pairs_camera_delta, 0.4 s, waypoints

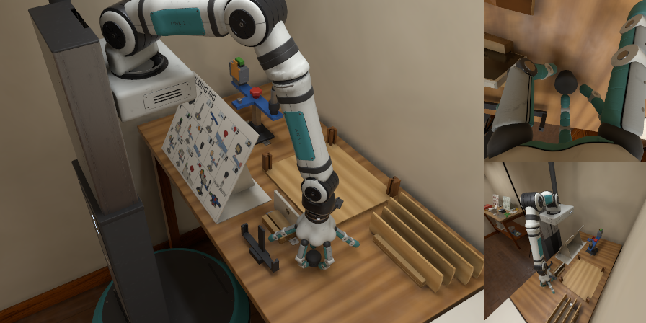R 188 246 1249, 4 77 64, -11 64 -76, 54, tips 0 -35 147, 111 -36 131, 21 28 147, -20 28 147, -113 -37 129. Base. Camera 1024, -4 -77 -64

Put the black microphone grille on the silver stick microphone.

position x=+0 y=+2 z=+1 rotation rx=+0.0 ry=+0.0 rz=+0.0 grip=-16 thumb thumb_x=+0 thumb_y=+9 thumb_z=+0 index index_x=+3 index_y=-1 index_z=-3 middle middle_x=-6 middle_y=-7 middle_z=+0 ring ring_x=+5 ring_y=-7 ring_z=+0 little little_x=+0 little_y=+0 little_z=+1 | base forward=+0 left=+0 turn_left=+0.0
